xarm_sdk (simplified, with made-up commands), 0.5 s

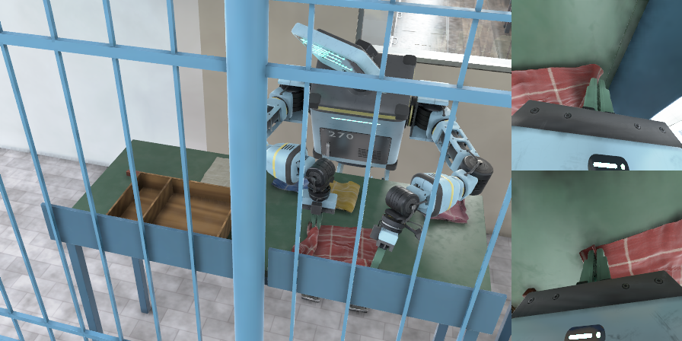R 524 -61 14, 1 0 -100, -1 100 0, 3. L 699 139 49, 43 -22 -87, 90 0 44, 2. Base. Camera 1865 112 1170, -79 -22 -58, -27 96 0
right.set_servo_cartesian([523.9, -61.3, 13.9, 179.8, 0.3, -179.7])
right.set_gripper_position(26)
left.set_servo_cartesian([699.1, 139.0, 49.5, 153.1, 11.2, 84.2])
left.set_gripper_position(17)
base.move(0.0, 0.0, 0.0)

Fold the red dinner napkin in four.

right.set_servo_cartesian([524.5, -65.0, 20.9, 178.8, 0.2, -179.7])
right.set_gripper_position(47)
left.set_servo_cartesian([699.3, 138.9, 49.4, 153.1, 11.2, 84.2])
left.set_gripper_position(0)
